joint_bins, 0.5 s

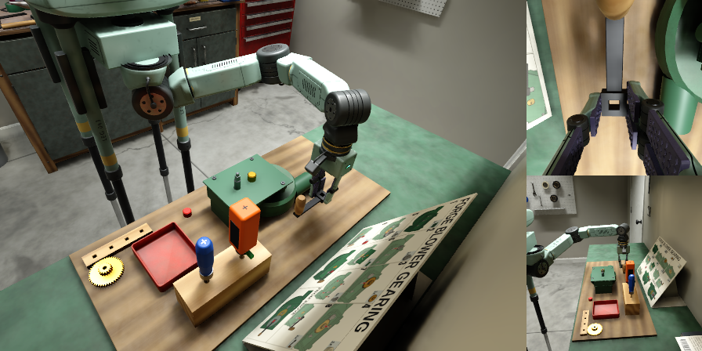R joints -65 103 82 90 78 99 64, 738 177 95, 0 3 -100, -100 2 0, 25. Torso joints 615. Camera 994 -318 623, -51 54 -68, 67 74 8

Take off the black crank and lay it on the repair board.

128 114 143 113 142 116 145 0 128
